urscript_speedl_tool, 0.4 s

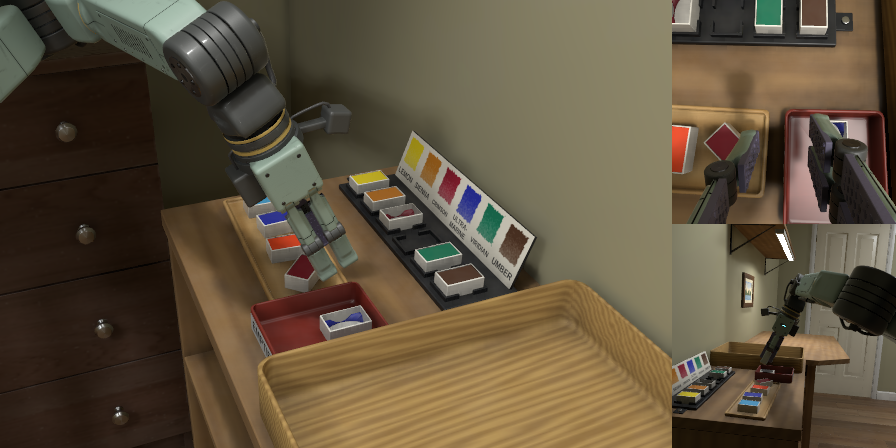R -10 457 700, 38 91 16, 39 0 -92, 38. Camera 1362, 0 52 85, 100 -1 0

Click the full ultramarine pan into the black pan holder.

speedl(in_tool([-0.006, -0.213, 0.013, 0.01, 0.00, -0.05]), a=5)
rq_move(175)
